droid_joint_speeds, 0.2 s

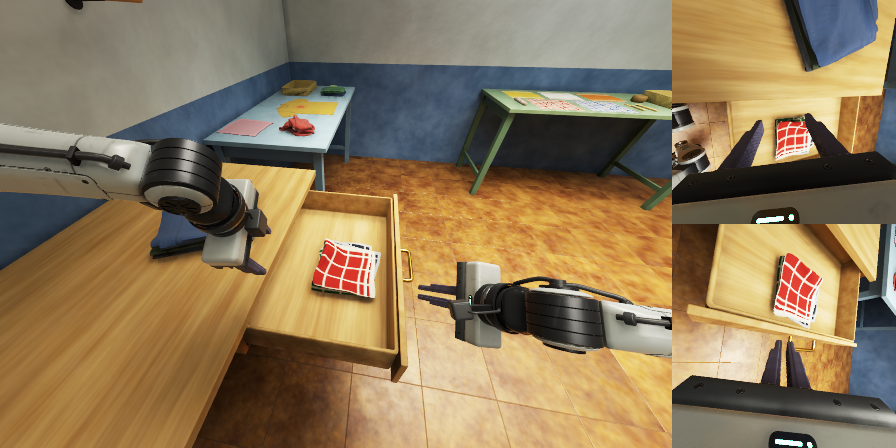R joints 83 72 -110 139 31 -52 1, 428 -205 828, 59 24 -77, 81 -15 57, 9. L joints 119 41 -115 124 79 -70 -5, 464 154 934, 42 1 -91, 91 0 42, 77. Torso joints 311. Base. Head 0 42. Camera 153 0 1287, 74 0 -67, 0 -100 0

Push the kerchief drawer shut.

[-0.30, 0.37, -0.14, -0.14, -0.47, 0.74, -0.11, 1.00, 0.22, 0.41, 0.06, 0.24, 0.18, -0.13, -0.23, 0.32, 0.000, 0.000, 0.000, 0.00, 0.00, 0.00]
